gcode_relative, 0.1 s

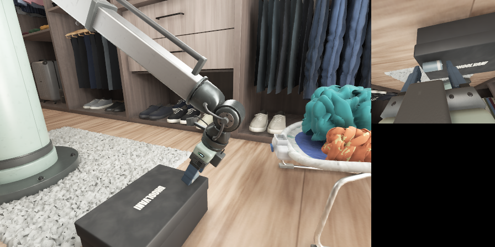R 704 -463 149, -35 35 -87, -71 -71 0, 66. Camera 576 -980 466, 20 94 -29, 97 -22 -5

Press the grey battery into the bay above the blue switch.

G91 G1 X-0.5 Y0.6 Z0.3 A-2.8 B-2.7 C0.1 S65.9
